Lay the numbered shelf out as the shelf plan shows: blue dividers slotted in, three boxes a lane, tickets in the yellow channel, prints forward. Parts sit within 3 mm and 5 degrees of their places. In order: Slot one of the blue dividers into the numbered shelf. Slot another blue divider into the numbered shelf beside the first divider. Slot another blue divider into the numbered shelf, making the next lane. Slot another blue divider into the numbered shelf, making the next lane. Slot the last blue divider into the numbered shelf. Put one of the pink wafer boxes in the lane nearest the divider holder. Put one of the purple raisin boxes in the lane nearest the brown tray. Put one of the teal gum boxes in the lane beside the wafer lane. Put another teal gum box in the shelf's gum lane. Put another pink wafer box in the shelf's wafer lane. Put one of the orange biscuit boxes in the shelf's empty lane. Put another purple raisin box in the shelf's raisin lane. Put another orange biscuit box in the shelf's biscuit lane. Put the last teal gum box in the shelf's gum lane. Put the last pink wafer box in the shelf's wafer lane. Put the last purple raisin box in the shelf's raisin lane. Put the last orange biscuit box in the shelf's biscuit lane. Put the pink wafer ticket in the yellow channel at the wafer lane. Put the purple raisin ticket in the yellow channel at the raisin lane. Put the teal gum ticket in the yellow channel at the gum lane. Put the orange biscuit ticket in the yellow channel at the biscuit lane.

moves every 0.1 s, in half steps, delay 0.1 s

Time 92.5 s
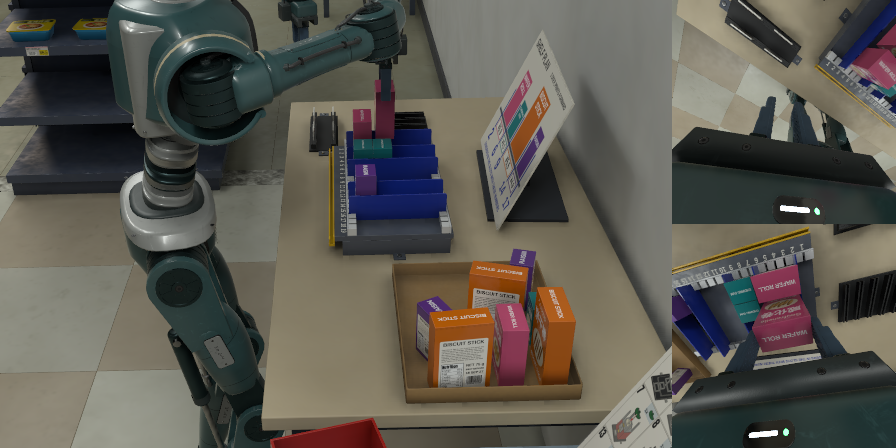C531 R526688698500600500499500600069e518629624 L479680735499600500538500407024e414637770

R494510499501500497500
R492520498
R496528498
R500534500
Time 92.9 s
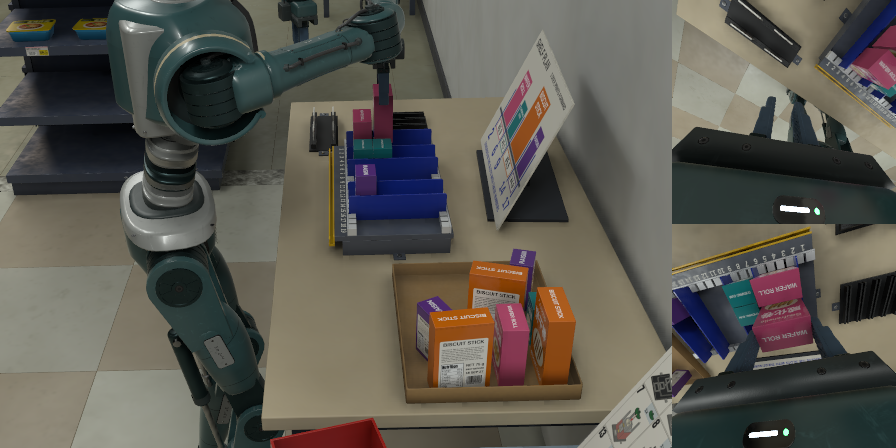C531 R525691698501600500499500600069e518630624 L479680735499600500538500407024e414637770

R500542500
R498546501
R498540501
R497530499
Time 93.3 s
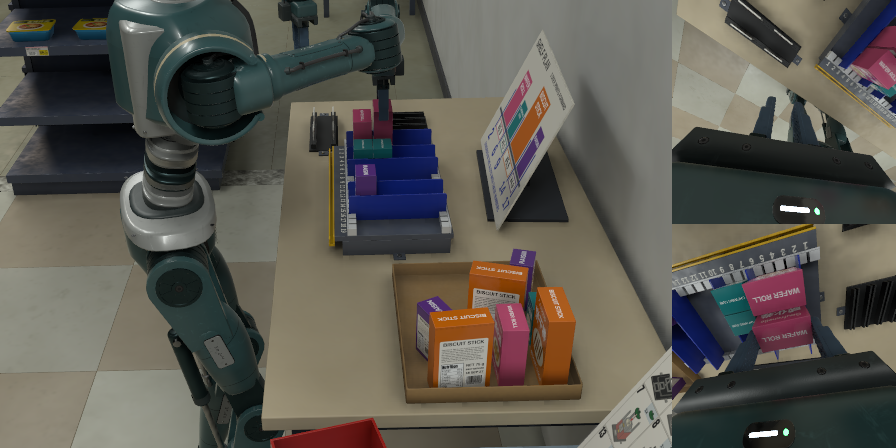C531 R525700698501600500499500600069e518635624 L479680735499600500538500407024e414637770

R497520499
R494514499
R497508499
hold
